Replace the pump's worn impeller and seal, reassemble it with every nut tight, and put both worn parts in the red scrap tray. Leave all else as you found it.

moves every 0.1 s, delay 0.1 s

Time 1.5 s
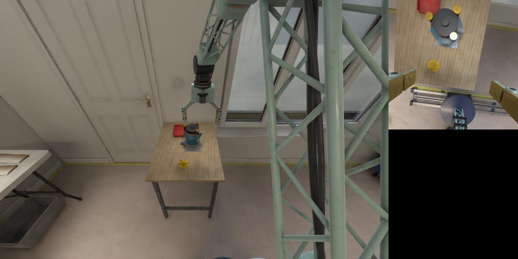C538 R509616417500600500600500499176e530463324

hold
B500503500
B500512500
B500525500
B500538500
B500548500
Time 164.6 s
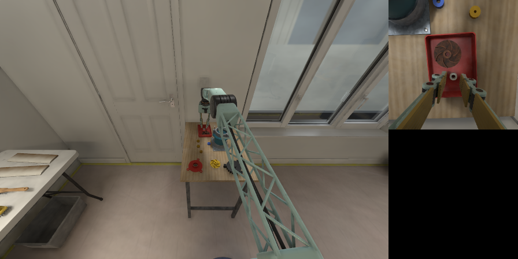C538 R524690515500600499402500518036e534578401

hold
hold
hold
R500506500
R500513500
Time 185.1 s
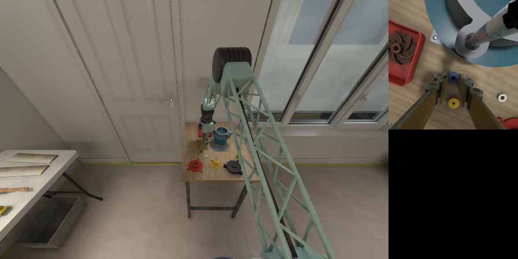C538 R522699461500600500525500403027e532526384

R500444500
R500436500
R500431500
R500428500
R501429500
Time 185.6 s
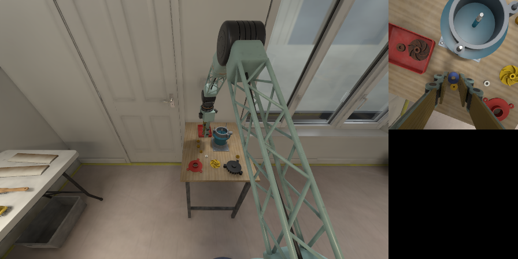C538 R522669461500600502525502403027e533508373

R505432500
R524447502
R546465503
R563484504
R567497504
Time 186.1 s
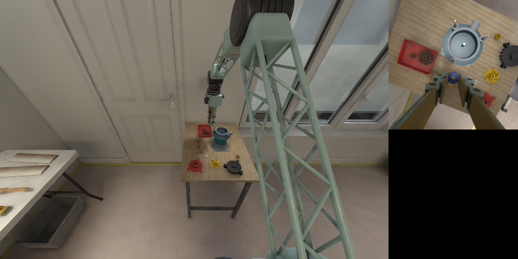C538 R534642461500600501525501403027e539493362

R555515503
R538529502
R518532501
R506526501
R500515500
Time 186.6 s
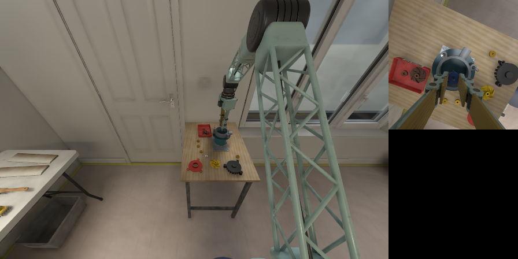C538 R555651462499600499525500403027e553498366

hold
hold
hold
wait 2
R500502500
R500504500
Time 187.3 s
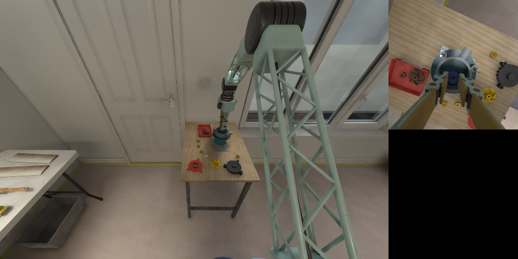C538 R555654462500600500525500403027e553499367

R500505500
R500506500
R500506500
R500507500
R500506500
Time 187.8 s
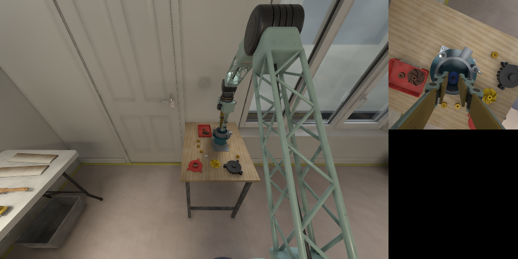C538 R555656462500600500525500403027e553500368

R500506500
R500506500
R500506500
R500506500
R500505500
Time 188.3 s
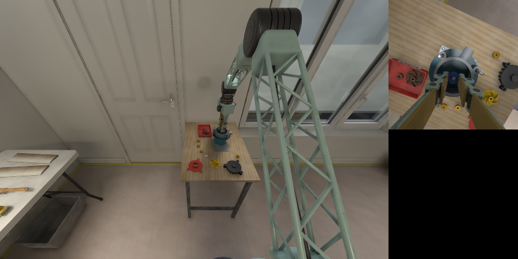C538 R555659462500600500525500403027e553502370

R500505500
R500506500
R500506500
R500506500
R500505500
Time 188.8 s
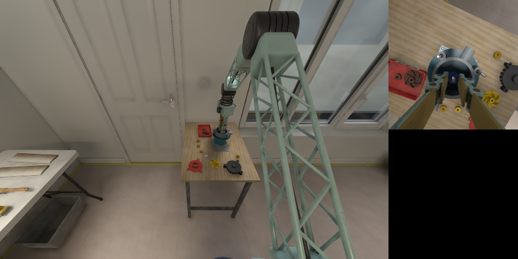C538 R555663462500600500525500403027e553503371

R500506500
R500506500
R500506500
R500506500
R500506500
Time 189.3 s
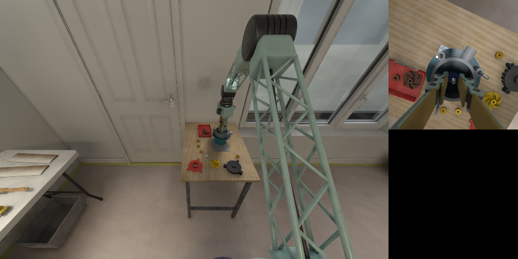C538 R555665462500600500525500403027e553505372

R500506500
R500505500
hold
hold
R500501500500500500510
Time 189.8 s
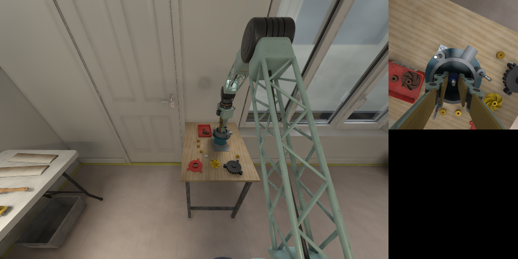C538 R555668462500600500525500403027e553506373

R500501500500500500509
hold
hold
hold
hold
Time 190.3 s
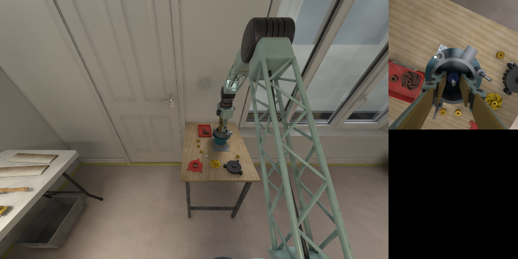C538 R555668462500600500525500403036e553506373

R500493500
R500479500
R500465500
R500457500
R498455498
R495454494
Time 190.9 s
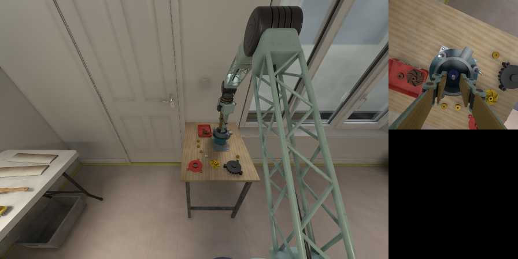C538 R555656462500600501525501403036e553500368

R484464483
R470482467
R459496454
R456501451
R458506452
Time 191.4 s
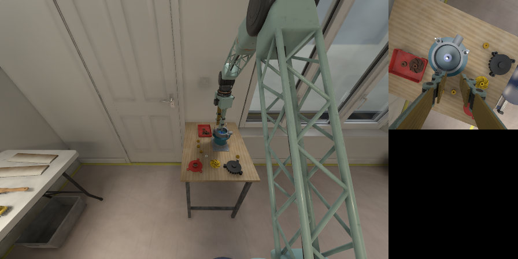C538 R544642450500600501525501403036e547486355

R459516454
R465530460
R472545468
R482556479
R491563490
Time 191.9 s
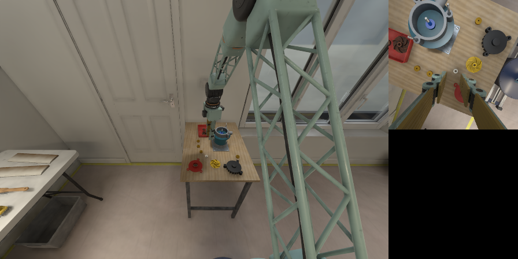C538 R525653429501600501525501403036e535481349

R497564496
R500563499
R500554499
R500541500
R500525500
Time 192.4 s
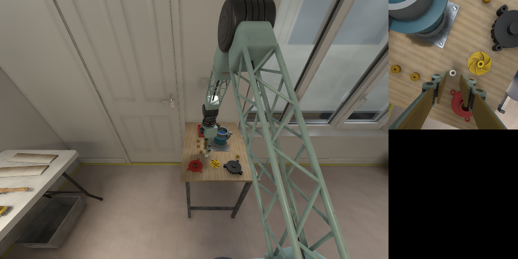C538 R523684426500600499525499403036e531499366

R500511500
hold
hold
hold
R500507500
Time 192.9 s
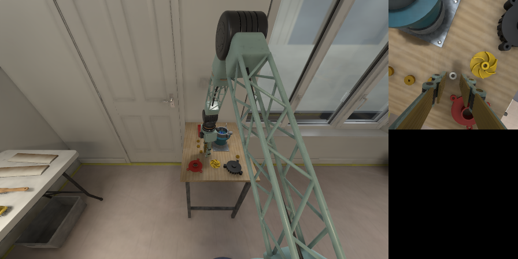C538 R523691426500600500525500403036e531503369

R500514500
R501518501
R501516500
R500511500
R499508500
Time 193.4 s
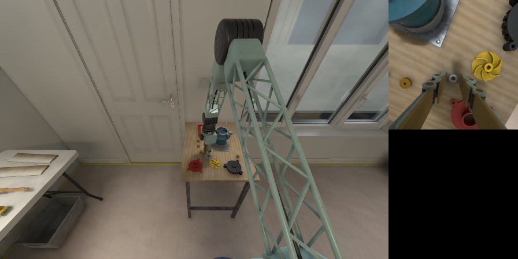C538 R523697426500600500525500403036e531508373

R500504500
hold
hold
R500500500500500500477
hold
hold
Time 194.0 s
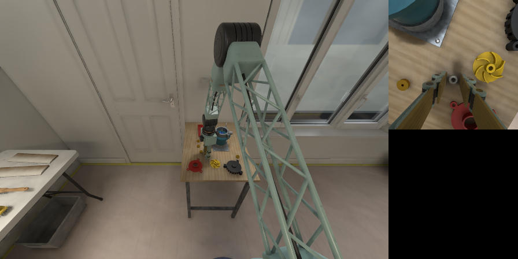C538 R523699426500600500525500403036e530509374

hold
hold
hold
hold
hold
R500484500500500500490
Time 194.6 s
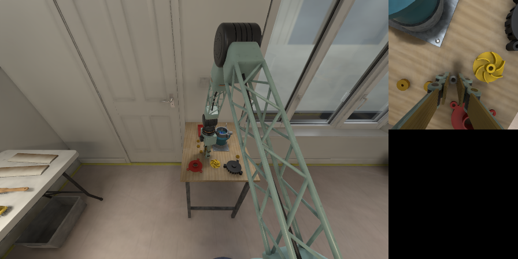C538 R523699426500600500525500403019e530509374

R500466500
R500446499
R500439500
R500433500
R501432501
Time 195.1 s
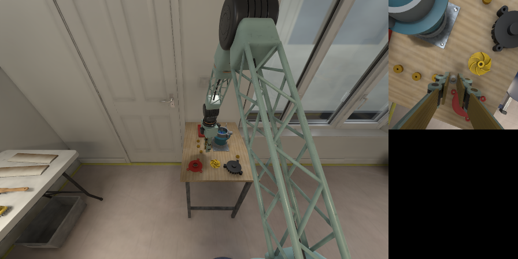C538 R523677426500600501525501403019e532496363

R505434506
R512437513
R523447526
R533460537
R541477547
